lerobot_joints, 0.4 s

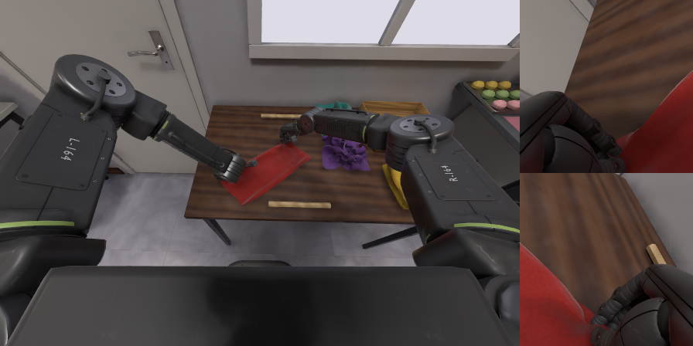R joints 79 24 -111 60 95 -28 -2, 643 -113 780, -4 -3 -100, 79 61 -5, 0, tips 13 37 103, 18 47 105, 4 45 104, -11 42 102, -23 43 92. L joints 98 15 -141 109 52 -68 147, 468 122 781, -3 -2 -100, -81 -58 4, 0, tips 14 -33 104, 18 -44 106, 4 -44 105, -11 -39 102, -23 -39 92. Torso joints 703. Base. Head 0 58. Camera 124 0 1358, 53 0 -85, 0 -100 0
{"right_j1.pos": 78.7, "right_j2.pos": 24.1, "right_j3.pos": -111.3, "right_j4.pos": 60.1, "right_j5.pos": 94.8, "right_j6.pos": -27.9, "right_j7.pos": -1.6, "right_grip.pos": 0, "right_thumb_x.pos": 13.1, "right_thumb_y.pos": 37.0, "right_thumb_z.pos": 102.5, "right_index_x.pos": 18.1, "right_index_y.pos": 47.2, "right_index_z.pos": 105.2, "right_middle_x.pos": 3.8, "right_middle_y.pos": 45.2, "right_middle_z.pos": 104.4, "right_ring_x.pos": -10.5, "right_ring_y.pos": 41.6, "right_ring_z.pos": 102.0, "right_little_x.pos": -22.6, "right_little_y.pos": 43.1, "right_little_z.pos": 91.9, "left_j1.pos": 98.3, "left_j2.pos": 14.7, "left_j3.pos": -141.0, "left_j4.pos": 109.1, "left_j5.pos": 52.2, "left_j6.pos": -68.2, "left_j7.pos": 147.3, "left_grip.pos": 0, "left_thumb_x.pos": 14.3, "left_thumb_y.pos": -33.2, "left_thumb_z.pos": 103.8, "left_index_x.pos": 17.9, "left_index_y.pos": -44.1, "left_index_z.pos": 105.8, "left_middle_x.pos": 3.8, "left_middle_y.pos": -44.0, "left_middle_z.pos": 105.2, "left_ring_x.pos": -10.6, "left_ring_y.pos": -38.5, "left_ring_z.pos": 102.1, "left_little_x.pos": -23.5, "left_little_y.pos": -39.4, "left_little_z.pos": 92.1, "t1.pos": 702.7, "forward.pos": 0.0, "left.pos": 0.0, "turn_left.pos": 0.0, "pan.pos": 0.1, "tilt.pos": 57.9}

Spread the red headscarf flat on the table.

{"right_j1.pos": 78.5, "right_j2.pos": 23.6, "right_j3.pos": -110.8, "right_j4.pos": 59.1, "right_j5.pos": 95.3, "right_j6.pos": -28.3, "right_j7.pos": -2.5, "right_grip.pos": 8, "right_thumb_x.pos": 13.1, "right_thumb_y.pos": 27.0, "right_thumb_z.pos": 103.5, "right_index_x.pos": 17.6, "right_index_y.pos": 54.2, "right_index_z.pos": 105.2, "right_middle_x.pos": 3.8, "right_middle_y.pos": 54.2, "right_middle_z.pos": 104.9, "right_ring_x.pos": -11.0, "right_ring_y.pos": 53.1, "right_ring_z.pos": 103.0, "right_little_x.pos": -24.7, "right_little_y.pos": 56.2, "right_little_z.pos": 92.9, "left_j1.pos": 97.9, "left_j2.pos": 15.5, "left_j3.pos": -140.5, "left_j4.pos": 108.7, "left_j5.pos": 51.8, "left_j6.pos": -68.4, "left_j7.pos": 146.4, "left_grip.pos": 5, "left_thumb_x.pos": 12.8, "left_thumb_y.pos": -27.1, "left_thumb_z.pos": 103.4, "left_index_x.pos": 17.8, "left_index_y.pos": -52.6, "left_index_z.pos": 105.4, "left_middle_x.pos": 3.3, "left_middle_y.pos": -53.5, "left_middle_z.pos": 105.2, "left_ring_x.pos": -11.5, "left_ring_y.pos": -53.1, "left_ring_z.pos": 104.1, "left_little_x.pos": -25.4, "left_little_y.pos": -55.6, "left_little_z.pos": 93.1, "t1.pos": 702.1, "forward.pos": 0.1, "left.pos": 0.1, "turn_left.pos": 0.0, "pan.pos": 0.2, "tilt.pos": 57.8}
